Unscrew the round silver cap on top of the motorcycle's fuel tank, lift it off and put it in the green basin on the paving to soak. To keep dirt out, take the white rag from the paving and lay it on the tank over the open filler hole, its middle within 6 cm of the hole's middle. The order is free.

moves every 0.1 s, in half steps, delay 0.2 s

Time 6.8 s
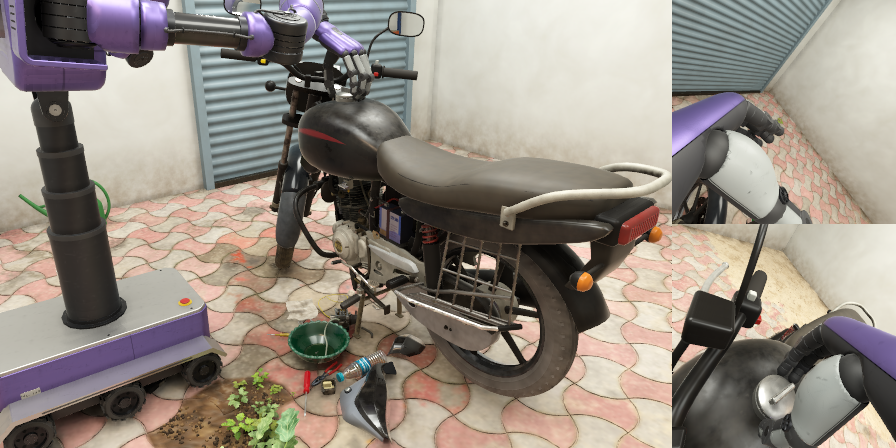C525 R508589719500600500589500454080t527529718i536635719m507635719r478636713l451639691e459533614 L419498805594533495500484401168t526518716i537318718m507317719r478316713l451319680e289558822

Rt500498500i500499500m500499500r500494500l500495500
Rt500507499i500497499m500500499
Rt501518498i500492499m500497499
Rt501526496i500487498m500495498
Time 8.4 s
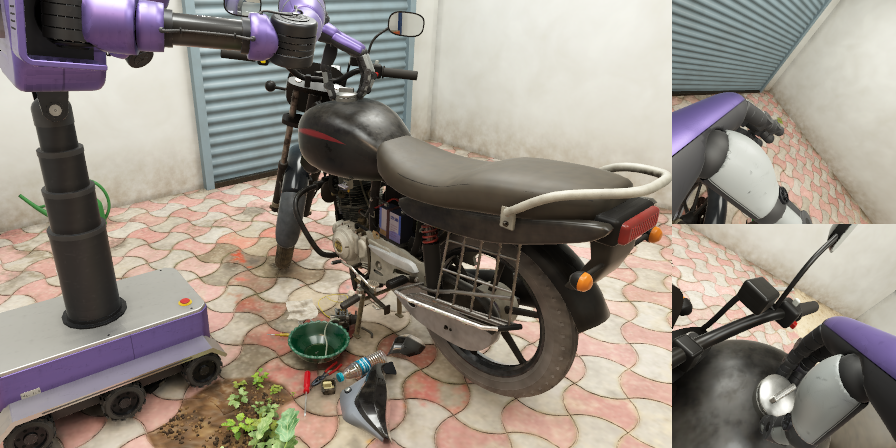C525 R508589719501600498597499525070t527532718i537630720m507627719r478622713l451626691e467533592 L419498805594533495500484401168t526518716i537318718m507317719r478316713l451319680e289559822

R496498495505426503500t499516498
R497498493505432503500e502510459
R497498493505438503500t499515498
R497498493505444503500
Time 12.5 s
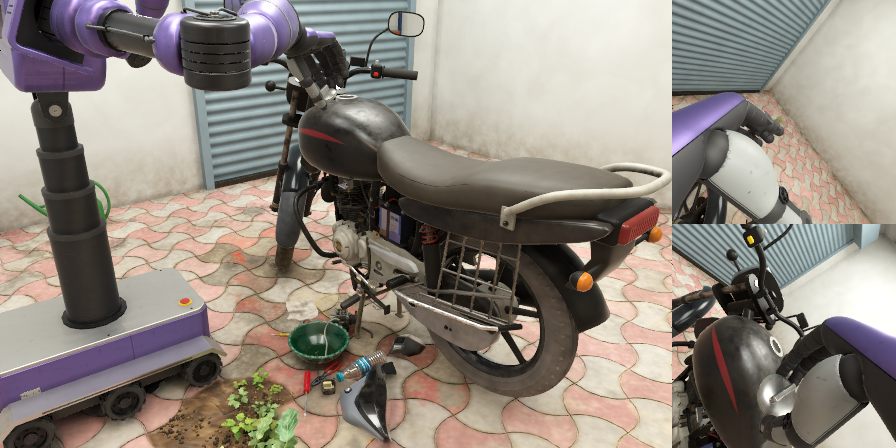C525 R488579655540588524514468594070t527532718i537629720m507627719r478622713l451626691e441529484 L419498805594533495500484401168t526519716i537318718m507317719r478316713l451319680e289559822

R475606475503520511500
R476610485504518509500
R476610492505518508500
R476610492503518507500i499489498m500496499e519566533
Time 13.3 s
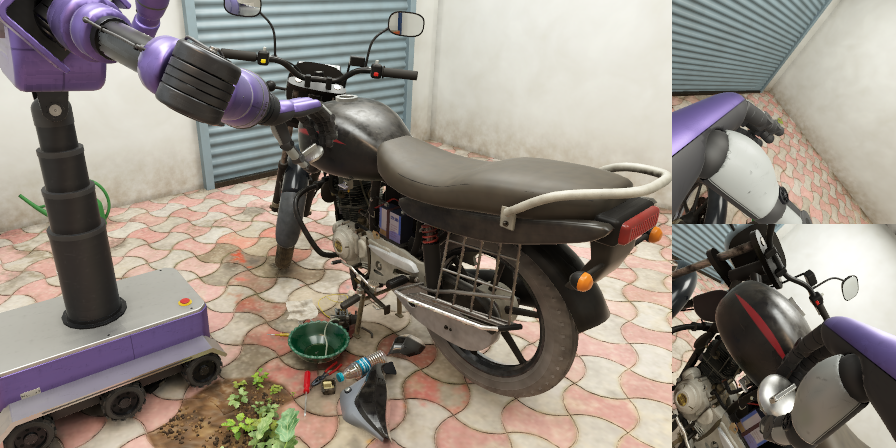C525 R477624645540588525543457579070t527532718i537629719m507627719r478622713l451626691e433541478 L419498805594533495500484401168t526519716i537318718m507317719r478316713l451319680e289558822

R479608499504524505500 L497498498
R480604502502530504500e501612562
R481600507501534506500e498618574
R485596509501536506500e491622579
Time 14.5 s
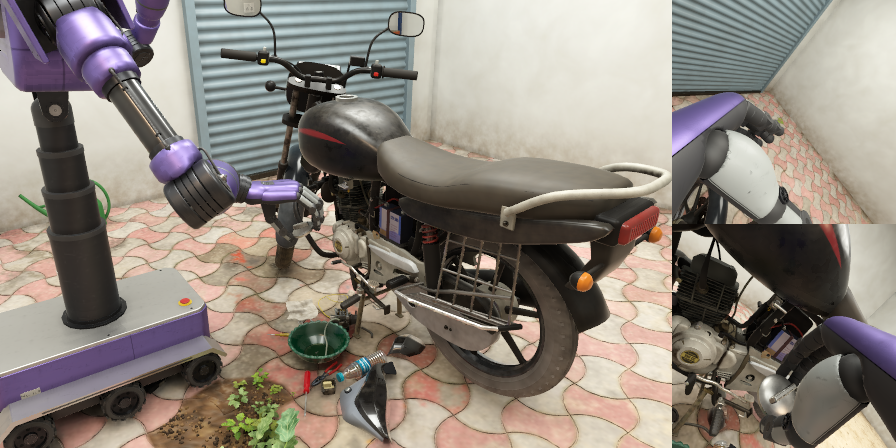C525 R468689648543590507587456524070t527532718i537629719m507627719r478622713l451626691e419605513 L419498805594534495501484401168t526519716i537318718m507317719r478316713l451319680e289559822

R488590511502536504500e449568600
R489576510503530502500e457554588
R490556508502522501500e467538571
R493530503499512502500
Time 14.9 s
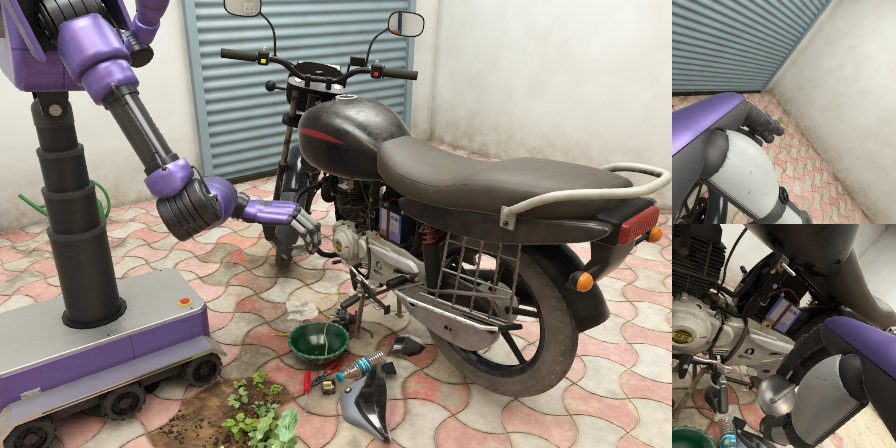C525 R466707649542591499591458501070t527532718i537629719m507627719r478622713l451626691e407622531 L419498805594534495501484401168t526519716i537318718m507317719r478316713l451319680e289558822

R496508502
hold
hold
hold
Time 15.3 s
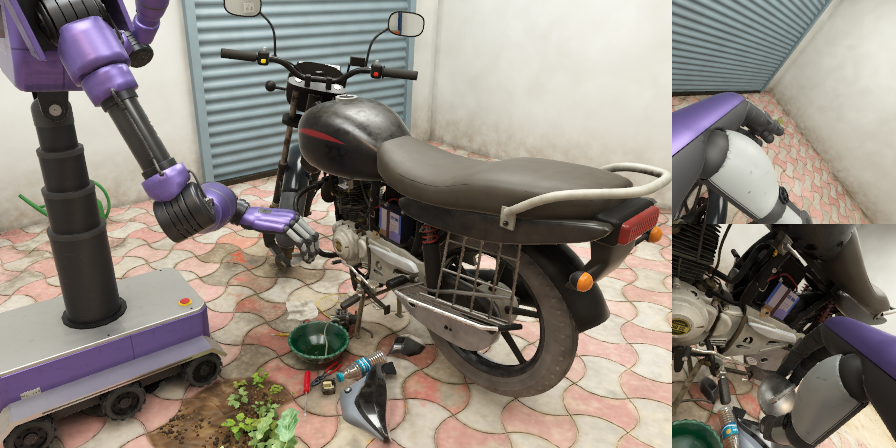C525 R465715650541591495590459490070t527532718i537629719m507627719r478622713l451626691e402627540 L419498805594533495501484401168t526519716i537318718m507317719r478316713l451319680e289558822

hold
R500498500t500515498
R503500499
hold
hold
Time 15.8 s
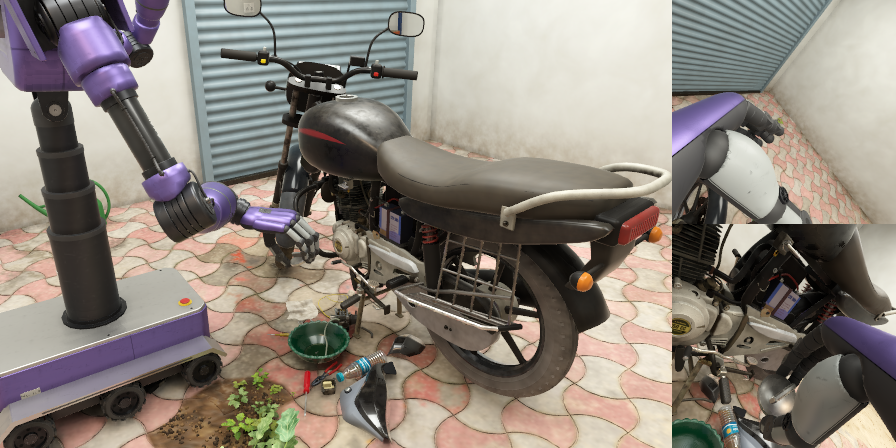C525 R465715650541591495591459491070t527532718i537629719m507627719r478622713l451626691e403627540 L419498805594533495500484401168t526519716i537318718m507317719r478316713l451319680e289559822

hold
R497500501 L497498498
R497508501e477522507 L498506499e518534483
R497518498e456544503 L498518499e534562472
R496528495e451556503 L501532498e539576468
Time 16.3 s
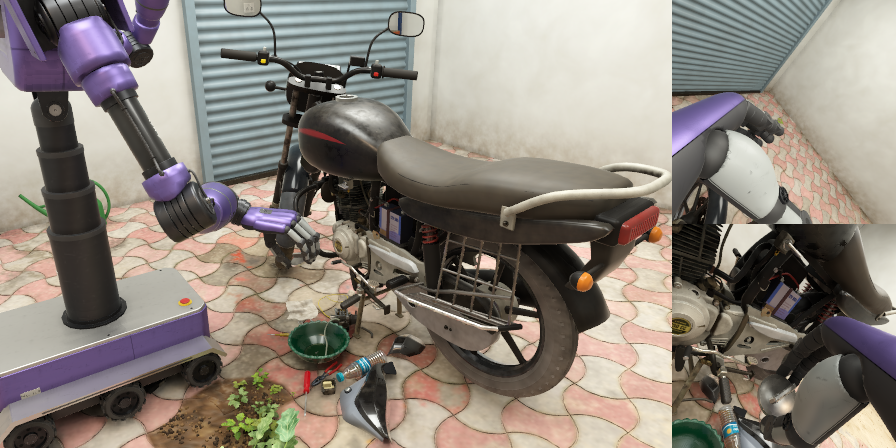C525 R465716650541591495591459491070t526532718i537629719m507627719r478622713l451626691e403627540 L419498805594533495501484401168t526519716i537318718m507317719r478316713l451319680e289559822

R498536496501500498500e452562505 L501536498e539582468
R497544501e450566509 L499544497e537588467
R497552498e448568515 L499552497e534594465
R497548498e456562515 L501550498e529586469
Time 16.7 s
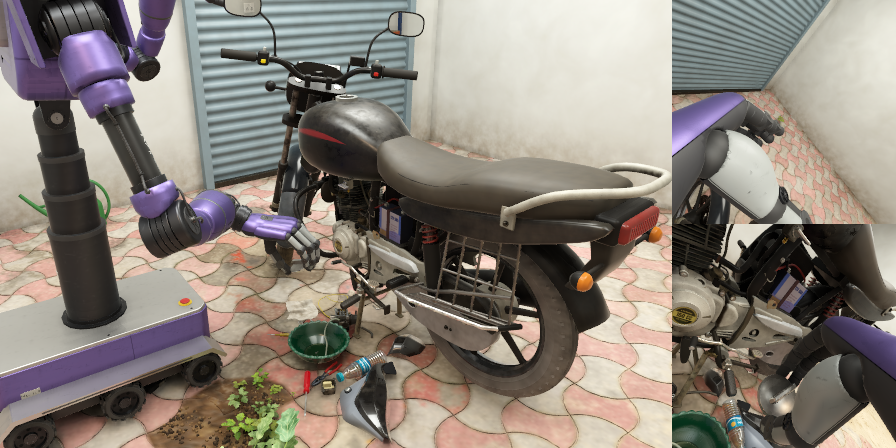C525 R465724650539592495592461491070t526532718i537629719m507627719r478622713l451626691e393637538 L419506805594534494500484401168t526519716i537318718m507317719r478316713l451319680e296572817

R497542498e467556512 L499542497e526574474
R499536497e473552514 L497536498e525568478
R498540499e474552515 L497540498e524566480
R497538501e477552514 L499540497e523562482
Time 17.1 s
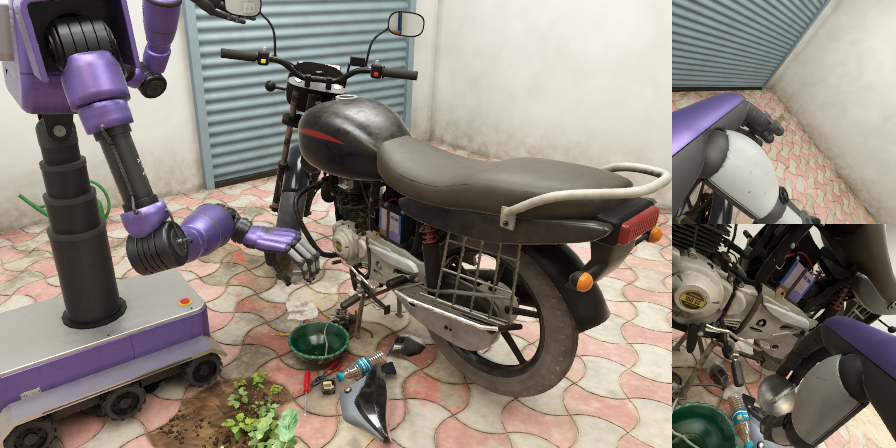C525 R464734650539592495591460491070t526532718i537629719m507627719r478622713l451626691e383650539 L419517805594534495500484401168t526519716i537318718m507317719r478316713l451319680e302588811

R498538499e476552516 L500538500e523564482
R498536499e477552514 L499536497500500500500e523562482
R498540499e479552515 L499540497e523564482
R498542499e478552517 L498542499e522566480
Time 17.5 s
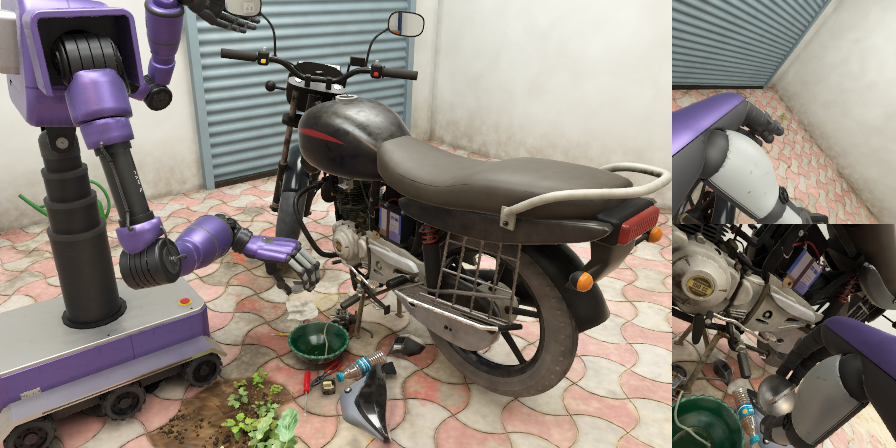C525 R464744650539592495591460491070t526532718i537629719m507627719r478622713l451626691e377661539 L419526805594534495500484401168t526519716i537318718m507317719r478316713l451319680e307601808

R498542499e475552517 L498542499e523568479
R498540499e475552517 L498540499e522566480
R498540499e478550517 L499538497e522564480
R498538499e478550517 L499538497e522562480
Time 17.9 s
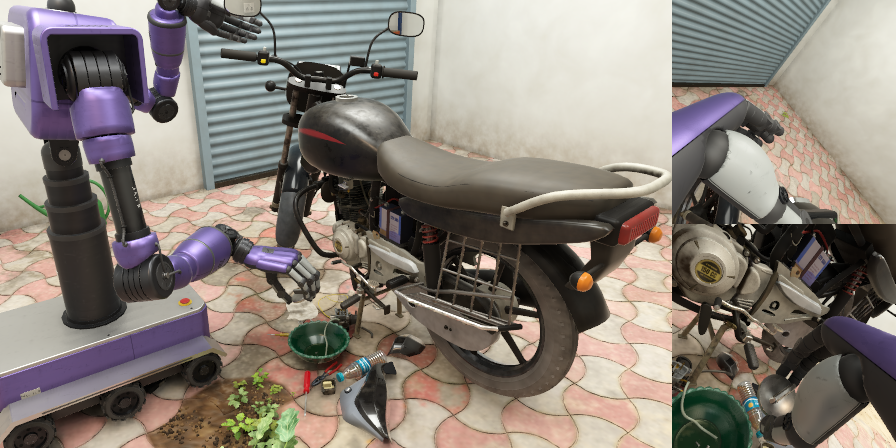C525 R464753650539592495591460491070t526532718i537629719m507627719r478622713l451626691e372672540 L419536805594534495500484401168t526519716i537318718m507317719r478316713l451319680e313613805

R499536502e477550518 L499536497e524560480
R500536500e477550518 L497536498e525562478
R500538500e473550521 L497538498e525564475
R500538500e470548521 L499538497e526564474
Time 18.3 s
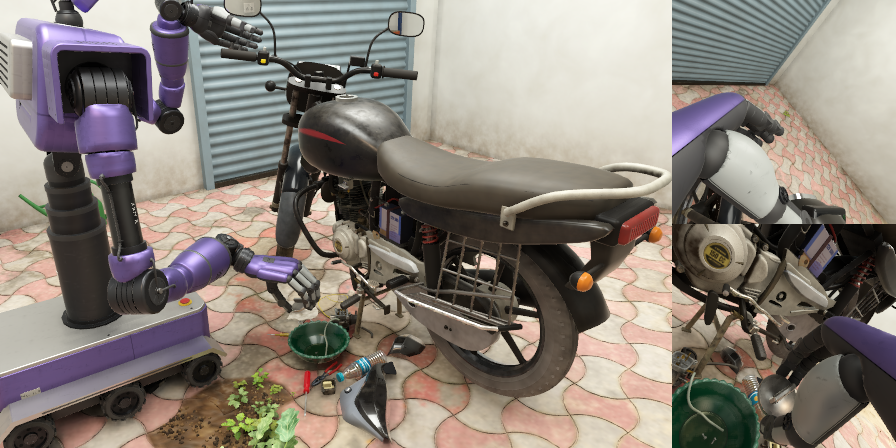C525 R464762650539592495591460491070t526532718i537629719m507627719r478622713l451626691e366682541 L419545805594534495500484401168t526519716i537318718m507317719r478316713l451319680e319624801

R498536499e466548524 L498536499e525562475
R500532500e464548524 L498530496e514552492
R500524500e465546525 L497522498e499534521
R501512503e465534525 L497512498e488518530
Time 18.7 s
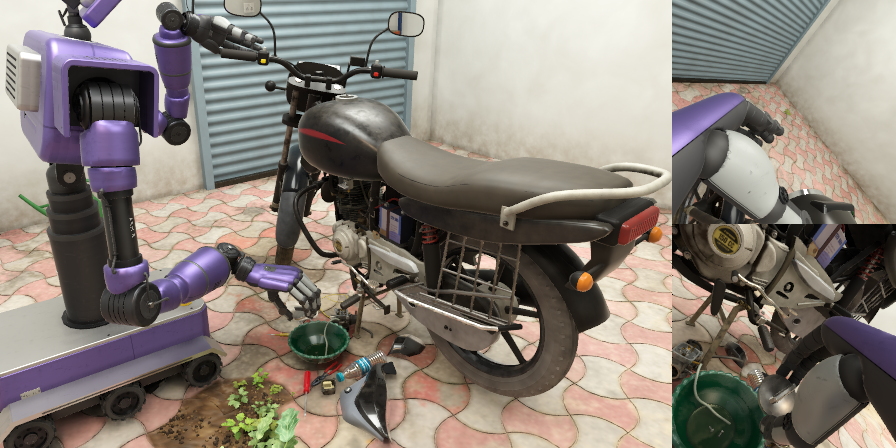C525 R464771650539592495591461491070t526532718i537629719m507627719r478622713l451626691e359692544 L419553805594534494500484401168t526519716i537318718m507317719r478316713l451319680e326636797

R501502503e469518528 L495502497e485510521
R502496501e482506522 L495494497
hold
L500502500500500500500
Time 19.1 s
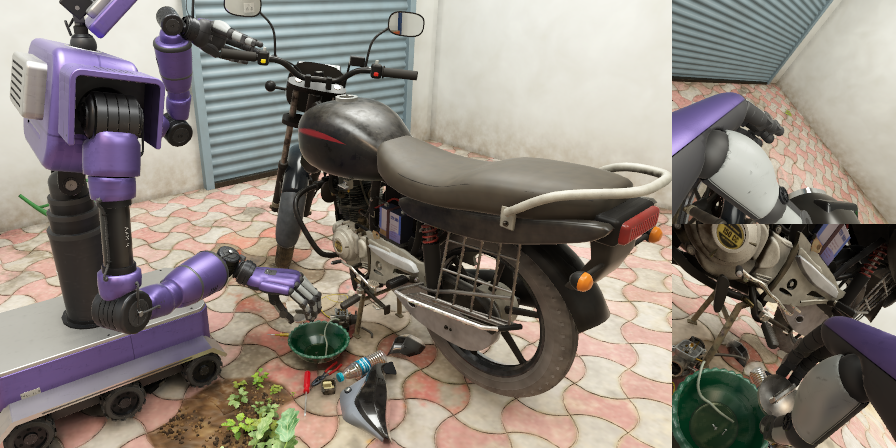C525 R465773650540592495591460491070t526532718i537629719m507627719r478622713l451626691e350699547 L419555805594533495501484401168t526519716i537318718m507317719r478316713l451319680e326638802

hold
hold
R504512505501500503500e530502509
R511528512502500508500e559502511
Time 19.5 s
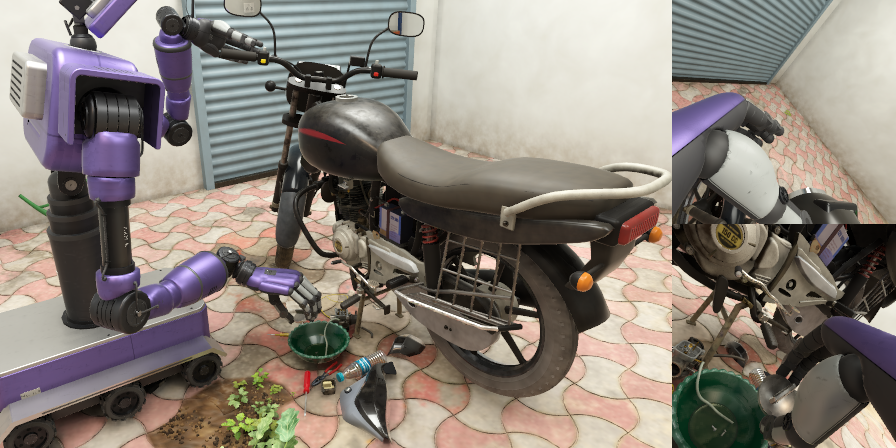C525 R465773650540591495591459491070t526532718i537629719m507627719r478622713l451626691e349699548 L419555805594533495501484401168t526519716i537318718m507317719r478316713l451319680e326638802

R523546519503500514500e588502514
R530560523503500521500e591502524
R535566524502500523500e572502540
R535564527504500524500e555502548
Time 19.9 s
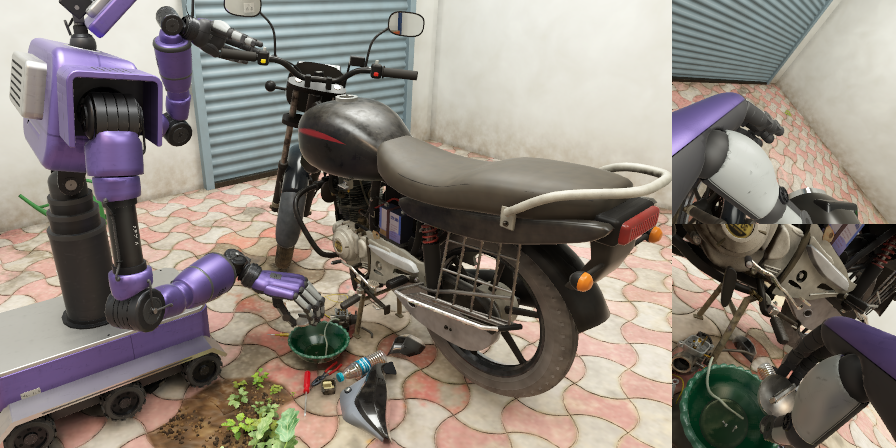C525 R468781654534594496593465490070t526532718i537629719m507627719r478622713l451626691e359699548 L419556805594533495501484401168t526519716i537318718m507317719r478316713l451319680e326638802

R535558527506498525500e559498546
R537556523505498529500e585492534
R536548518505500526500e585488530
R530542512505500522500
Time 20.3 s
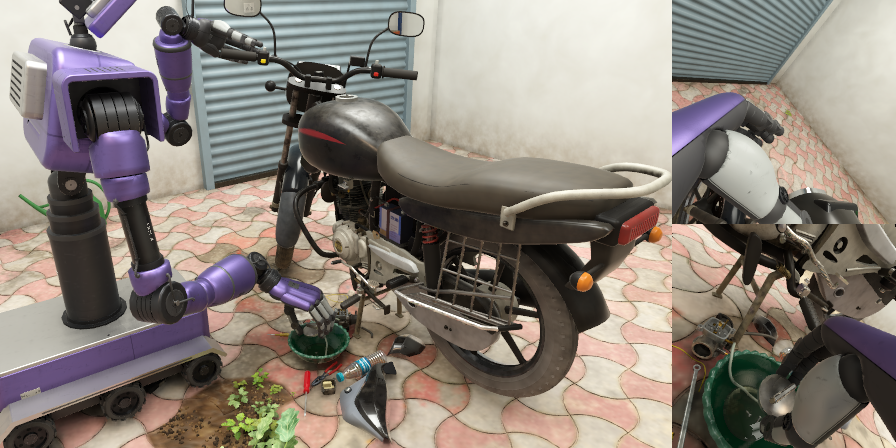C525 R474797659516599498598484489070t526532718i537629719m507627719r478622713l451626691e372700557 L419556805594533495501484401168t526519716i537318718m507317719r478316713l451319680e326638802

R518534509505498515500
R510526504503498507500
R503520499502500501500
R500514500
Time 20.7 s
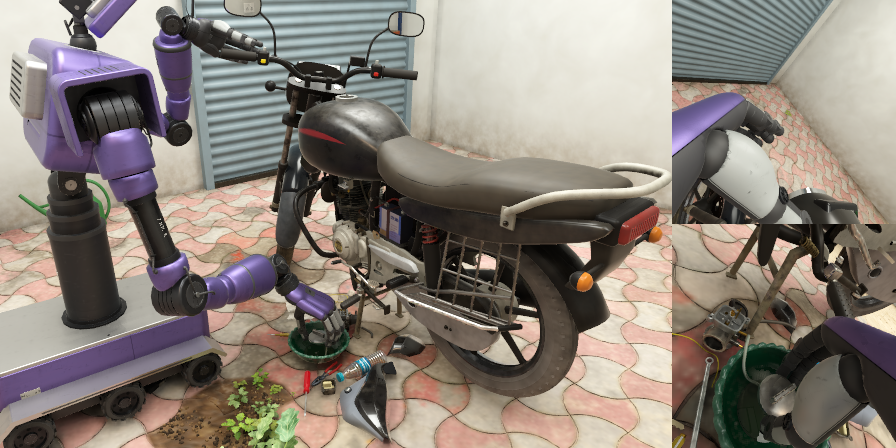C525 R479807662500600500599500489070t526532718i537629719m507627719r478622713l451626691e385698562 L419556805594533495501484401168t526519716i537318718m507317719r478316713l451319680e326638802

R498512499
R497512501
R497510501
R500508500
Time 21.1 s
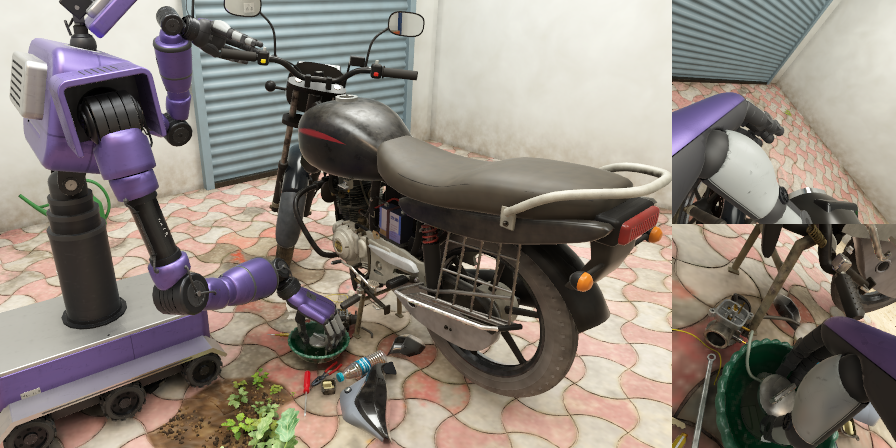C525 R479811662500600500599500489070t526532718i537629719m507627719r478622713l451626691e385698564 L419556805594533495501484401168t526519716i537318718m507317719r478316713l451319680e326638802

R501506498
R500506500
R498506499
R500506500
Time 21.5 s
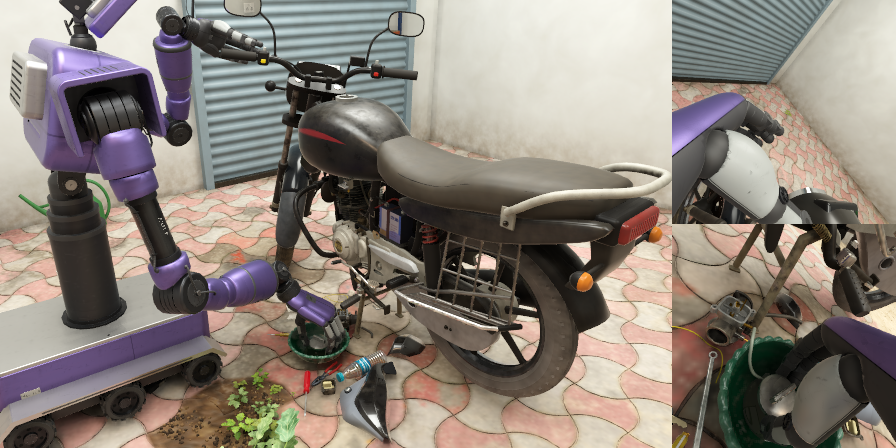C525 R479813662501600500599499489070t526532718i537629719m507627719r478622713l451626691e385698565 L419556805594533495501484401168t526519716i537318718m507317719r478316713l451319680e326638802

R500506500
R500504500
R498502499
R498502499
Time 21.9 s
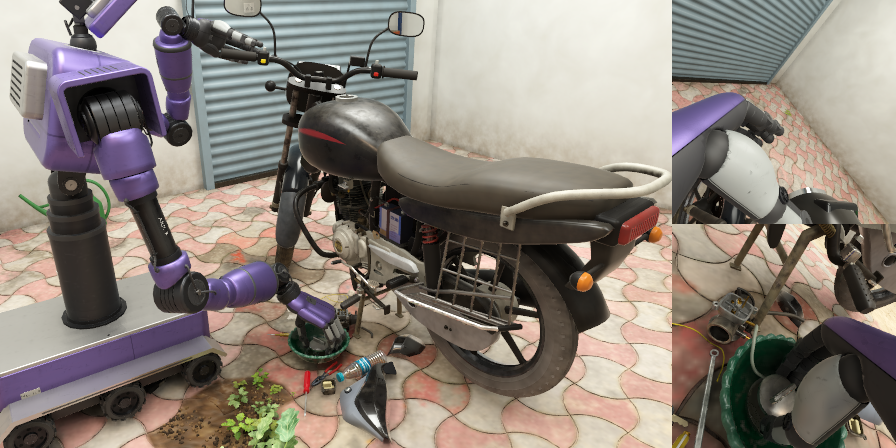C525 R479815662500600500599500489070t526532718i537629719m507627719r478622713l451626691e385698566 L419556805594533495501484401168t526519716i537318718m507317719r478316713l451319680e326638802

R498504499
R501504498
R501502498
R500500500
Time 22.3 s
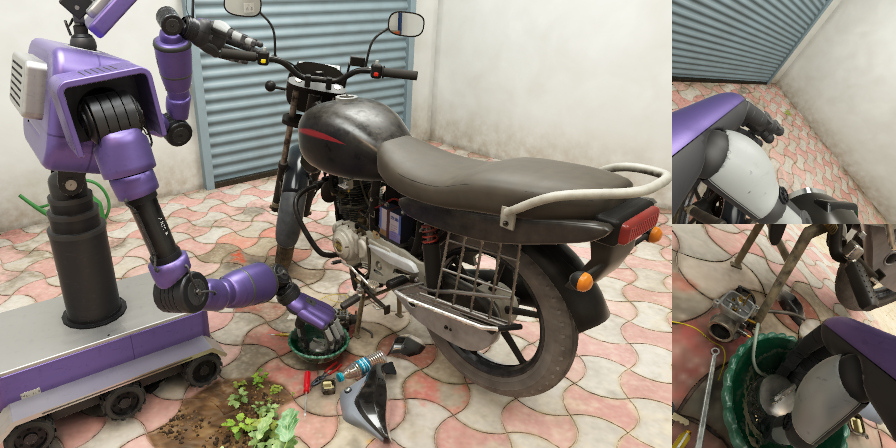C525 R479817662501600500599499489070t526532718i537629719m507627719r478622713l451626691e385698566 L419556805594533495501484401168t526519716i537318718m507317719r478316713l451319680e326638802

R500500500
Rt501517497m500495499r500499500l501499500
hold
hold
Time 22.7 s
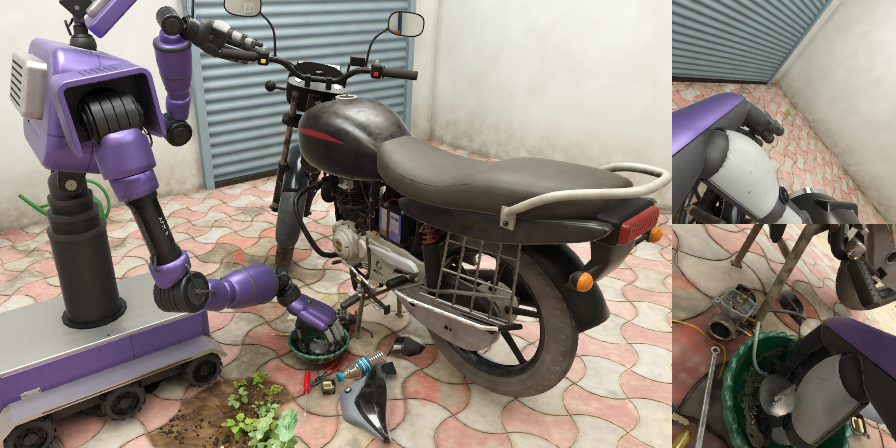C525 R479817662501600500599499489070t526532718i537629719m507627719r478622713l451626691e385698567 L419556805594533495501484401168t526519716i537318718m507317719r478316713l451319680e326638802

hold
hold
hold
hold
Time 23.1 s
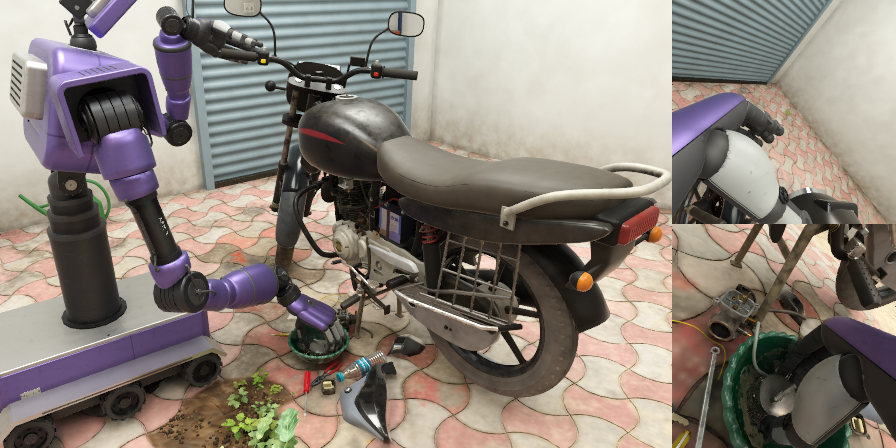C525 R479817662501600500599499489069t526532717i536630719m507627719r478621713l452625691e385698567 L419556805594533495501484401168t526519716i537318718m507317719r478316713l451319680e326638802

hold
hold
hold
hold
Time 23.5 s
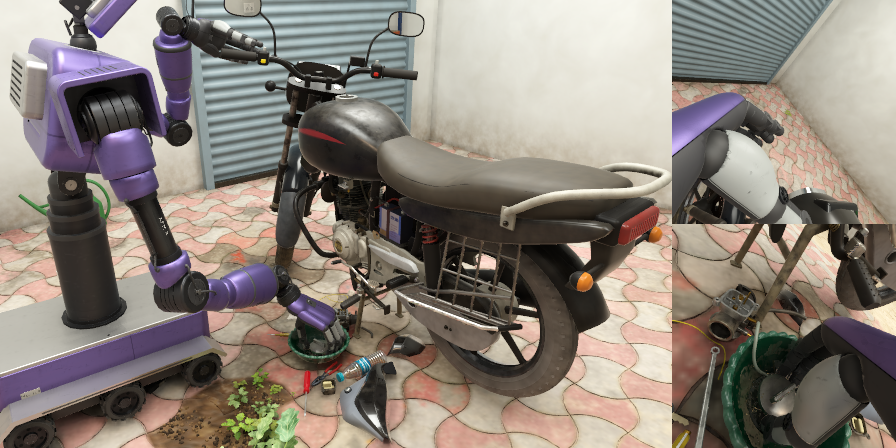C525 R479817662501600500599499489069t526532717i536630719m507627719r478621713l452625691e385698567 L419556805594533495501484401168t526519716i537318718m507317719r478316713l451319680e326638802

hold
hold
hold
hold
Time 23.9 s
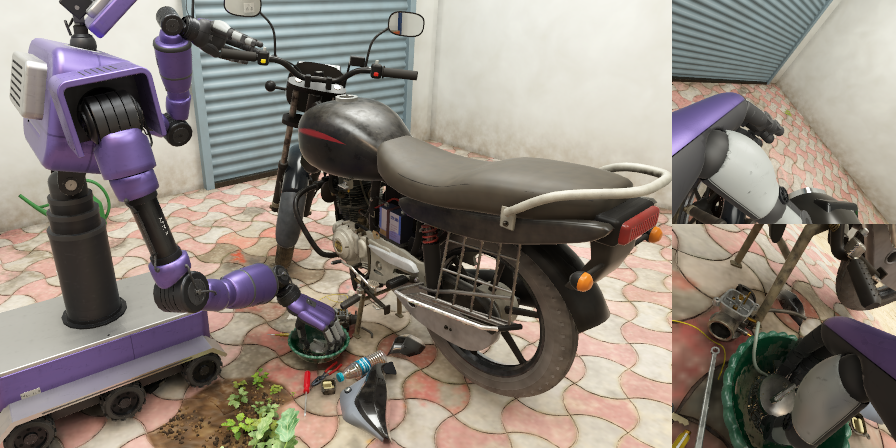C525 R479817662501600500599499489069t526532717i536630719m507627719r478621713l452625691e385698567 L419556805594533495501484401168t526519716i537318718m507317719r478316713l451319680e326638802

hold
hold
hold
hold
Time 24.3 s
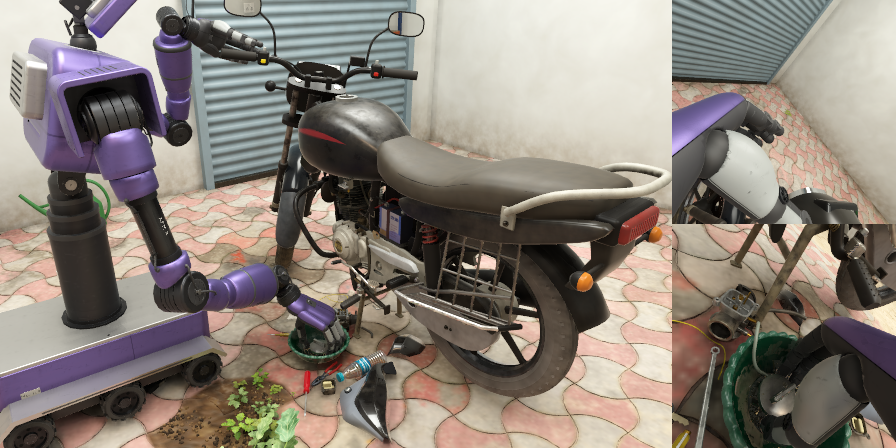C525 R479817662501600500599499489069t526532717i536630719m507627719r478621713l452625691e385698567 L419556805594533495501484401168t526519716i537318718m507317719r478316713l451319680e326638802

hold
hold
hold
hold
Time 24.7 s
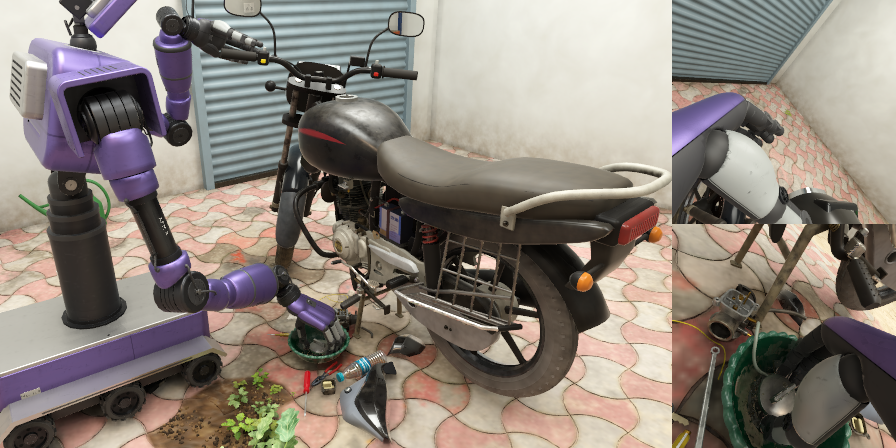C525 R479817662501600500599499489069t526532717i536630719m507627719r478621713l452625691e385698567 L419556805594533495501484401168t526519716i537318718m507317719r478316713l451319680e326638802

hold
hold
hold
hold
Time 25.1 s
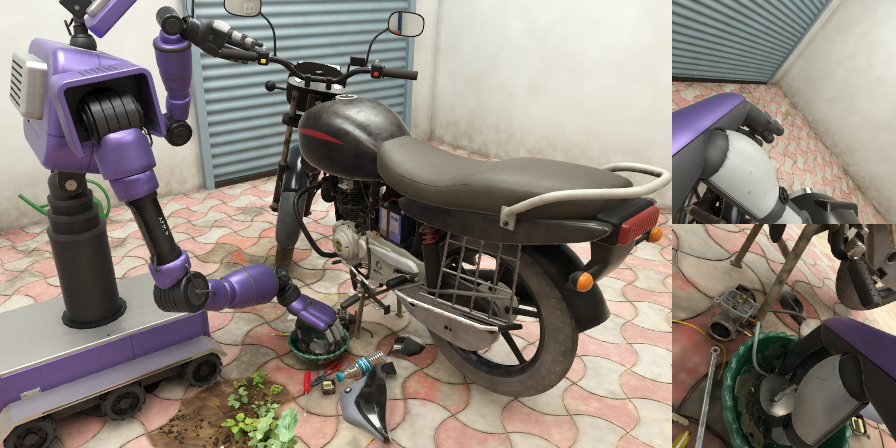C525 R479817662501600500599499489069t526532717i536630719m507627719r478621713l452625691e385698567 L419556805594533495501484401168t526519716i537318718m507317719r478316713l451319680e326638802

hold
hold
hold
hold
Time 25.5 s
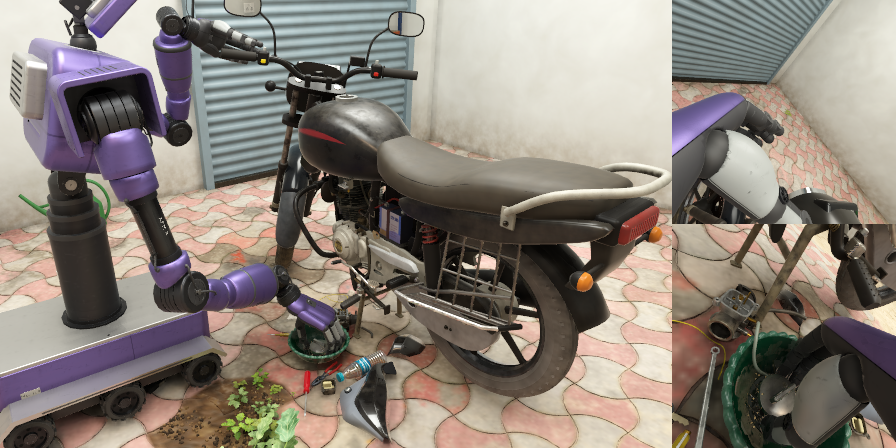C525 R479817662501600500599499489069t526532717i536630719m507627719r478621713l452625691e385698567 L419556805594533495501484401168t526519716i537318718m507317719r478316713l451319680e326638802

hold
hold
hold
hold
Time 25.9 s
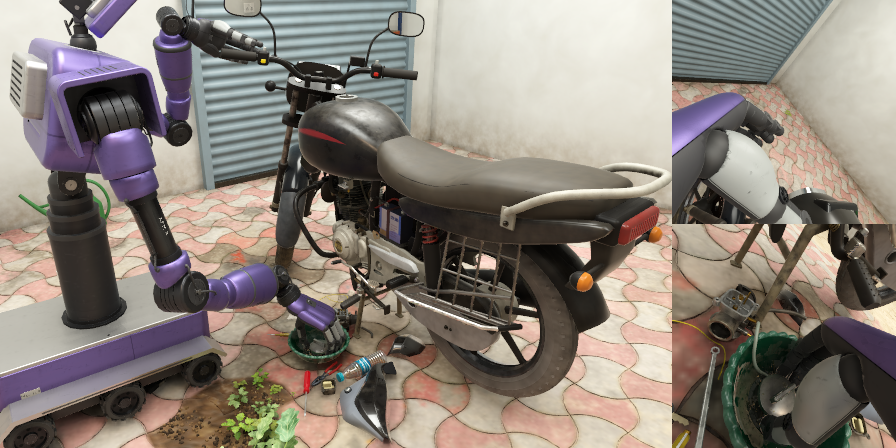C525 R479817662501600500599499489069t526532717i536630719m507627719r478621713l452625691e385698567 L419556805594533495501484401168t526519716i537318718m507317719r478316713l451319680e326638802

hold
hold
hold
hold
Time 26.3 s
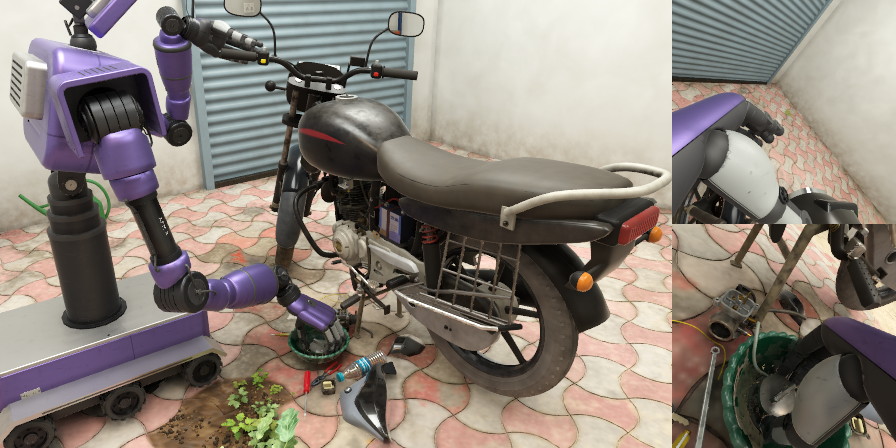C525 R479817662501600500599499489069t526532717i536630719m507627719r478621713l452625691e385698567 L419556805594533495501484401168t526519716i537318718m507317719r478316713l451319680e326638802

hold
hold
hold
hold
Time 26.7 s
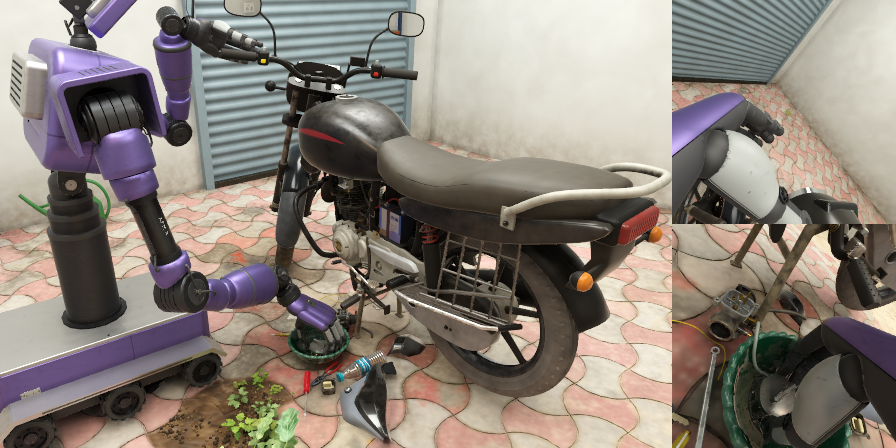C525 R479817662501600500599499489069t526532717i536630719m507627719r478621713l452625691e385698567 L419556805594533495501484401168t526519716i537318718m507317719r478316713l451319680e326638802

hold
hold
hold
hold
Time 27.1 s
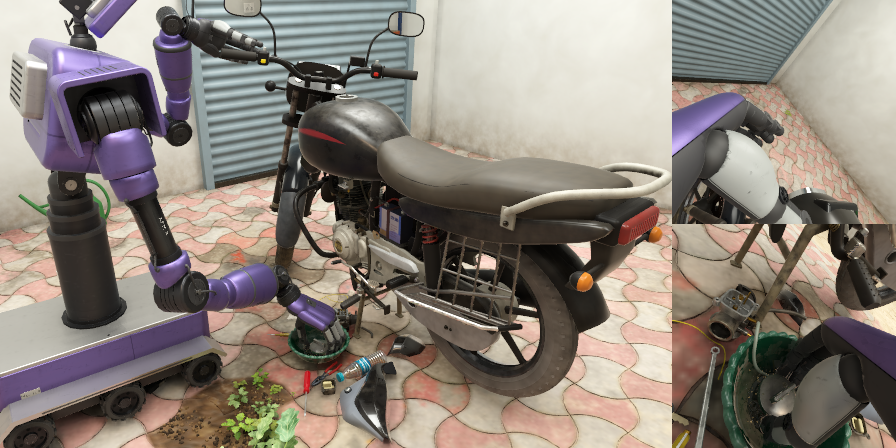C525 R479817662501600500599499489069t526532717i536630719m507627719r478621713l452625691e385698567 L419556805594533495501484401168t526519716i537318718m507317719r478316713l451319680e326638802

hold
hold
hold
hold
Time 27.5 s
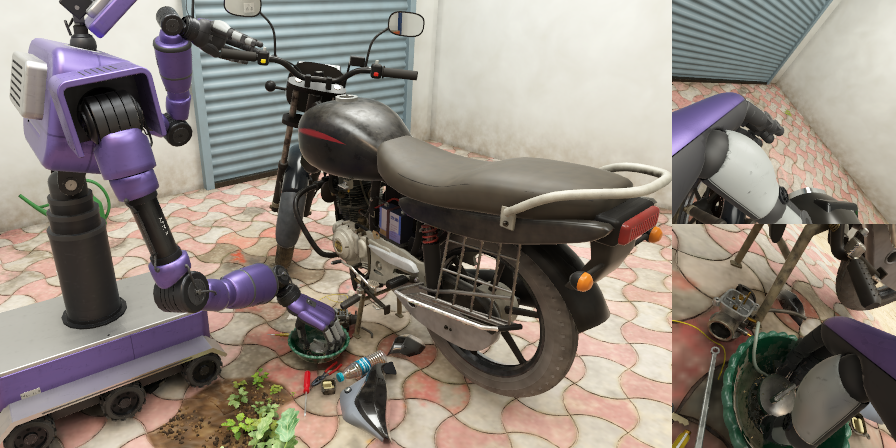C525 R479817662501600500599499489069t526532717i536630719m507627719r478621713l452625691e385698567 L419556805594533495501484401168t526519716i537318718m507317719r478316713l451319680e326638802

hold
hold
hold
hold
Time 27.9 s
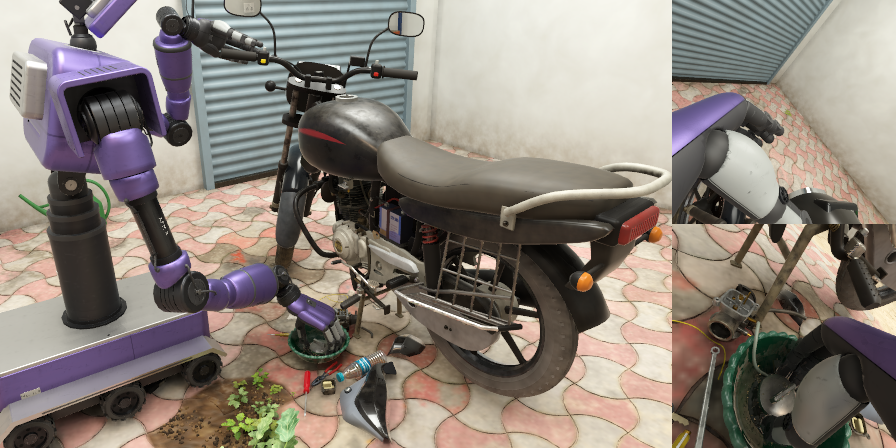C525 R479817662501600500599499489069t526532717i536630719m507627719r478621713l452625691e385698567 L419556805594533495501484401168t526519716i537318718m507317719r478316713l451319680e326638802

hold
hold
hold
Ri500488498
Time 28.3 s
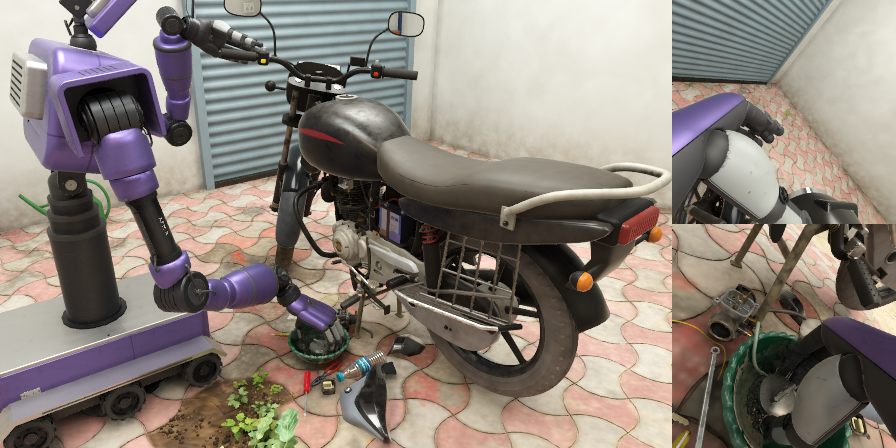C525 R479817662501600500599499489069t526532717i536630719m507627719r478621713l452625691e385698567 L419556805594533495501484401168t526519716i537318718m507317719r478316713l451319680e326638802

Rt501514498i500490499m501497499r500502500l500502500
Rt500506500i500498500m500502500r500508500l500508500
Rt500498500i500504500m500507500r500513500l500513500
Rt500496500i500505499m500508500r500512500l500512500
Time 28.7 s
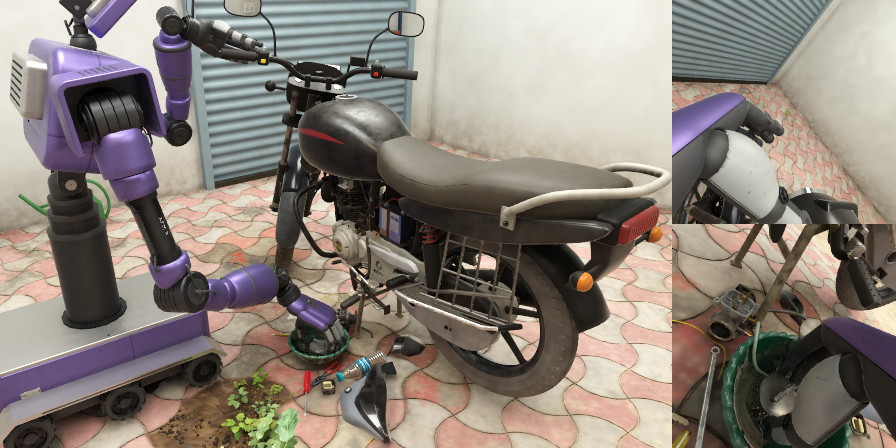C525 R479817662501600500599499489070t526532717i537630720m507627719r478622713l452626691e385698567 L419556805594533495501484401168t526519716i537318718m507317719r478316713l451319680e326638802

Rt500496500i500504499m500507500
Rt500497500i500503500m500503500l500504500
Rt500499500i500501500l499502500
Rm500499500l499502500
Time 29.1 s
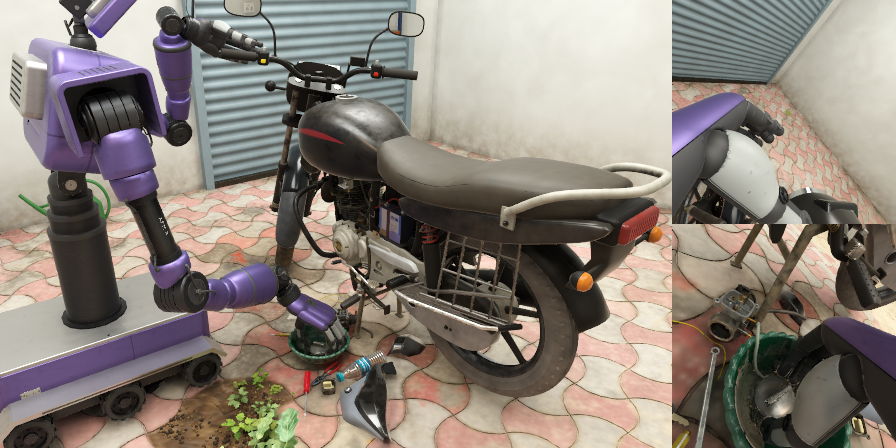C525 R480817662501600500599499489079t526529718i537635719m507635719r478635713l452638691e385698567 L419556805594533495501484401168t526519716i537318718m507317719r478316713l451319680e326638802

Ri500499500
hold
R500494500
R500492500l499502499
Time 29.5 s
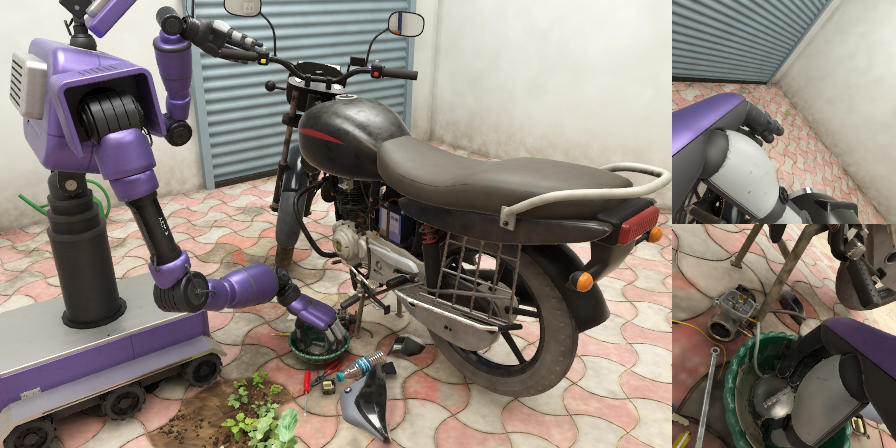C525 R479817662501600500599499489080t526529717i537635719m507635719r478636713l452639691e385698567 L419556805594533495501484401168t526519716i537318718m507317719r478316713l451319680e326638802

R500490500
R498488499l499500500
R498486499l500499500e512498503
R498484499e512496503
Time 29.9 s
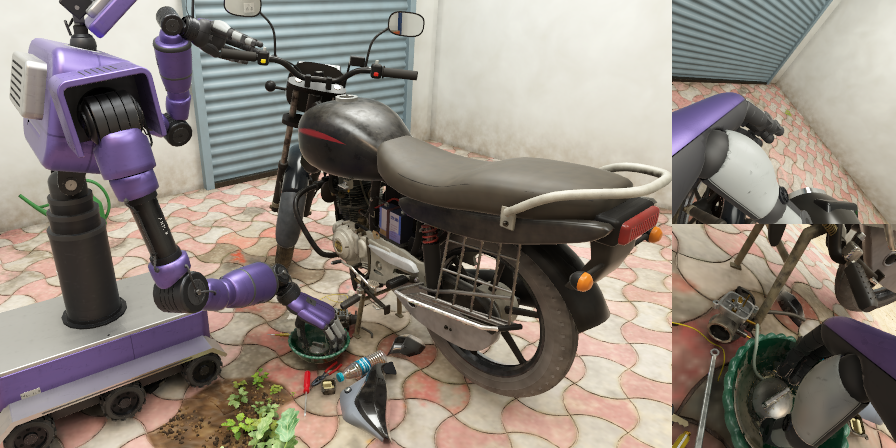C525 R480816662501600500599499489080t526529717i537635719m507635719r478636713l452641690e385698566 L419556805594533495501484401168t526519716i537318718m507317719r478316713l451319680e326638802

R500480500
R499476502
R500474500
R500470500
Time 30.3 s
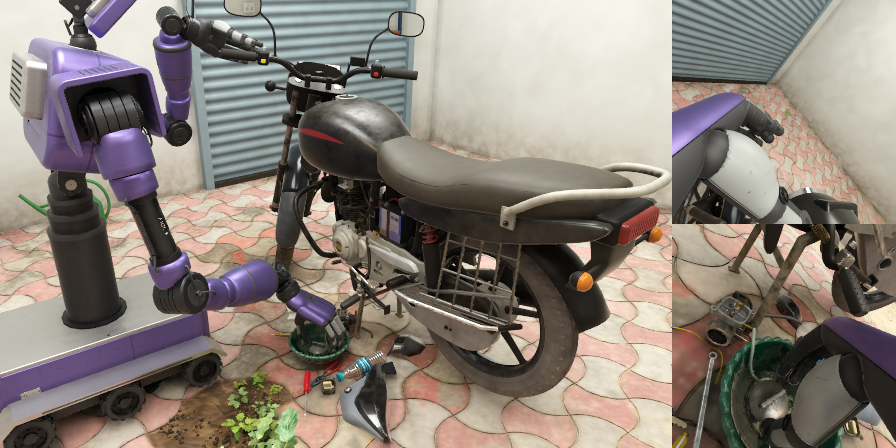C525 R479812662501600500599499489080t526529717i537635719m507635719r478636713l452640691e386698564 L419556805594533495501484401168t526519716i537318718m507317719r478316713l451319680e326638802

R497460498499500497500
R490448496498500492500
R481440500497494486500
R471440508496486481500e487500471
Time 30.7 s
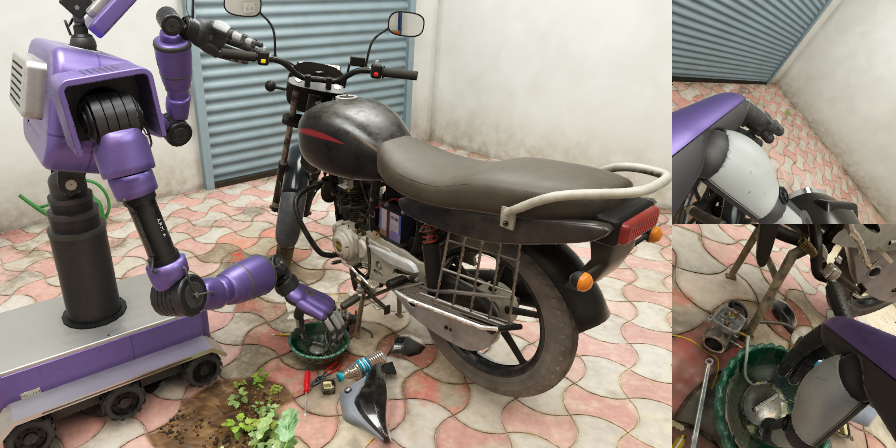C525 R479804662503600500599497489080t526529717i537635719m507635719r478636713l452640691e385698562 L419556805594533495501484401168t526519716i537318718m507317719r478316713l451319680e326638802

R463450522496476481500
R456464536495470485500
R457476542494466487500
R459484543496466488500
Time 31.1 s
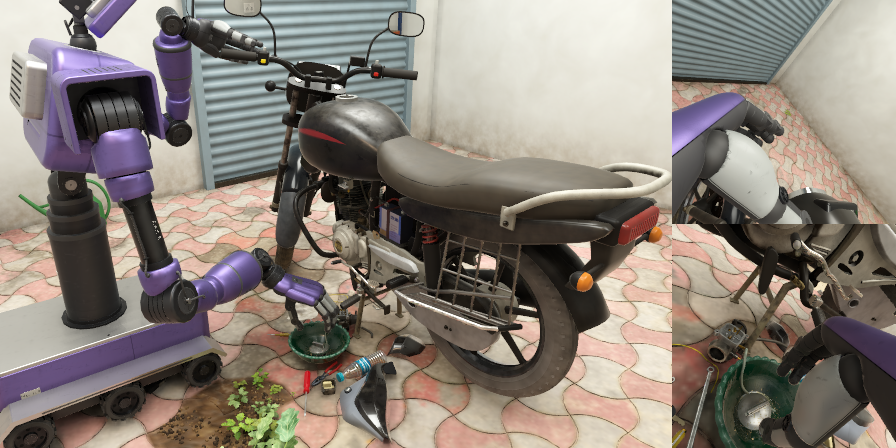C525 R473792665517599499599483502080t526529717i537635719m507635719r478636713l452640691e380698554 L419556805594533495501484401168t526519716i537318718m507317719r478316713l451319680e326638802

R459488543496466488500e518494486
R460488541496466488500
R460486541497466489500
R460486541497466489500
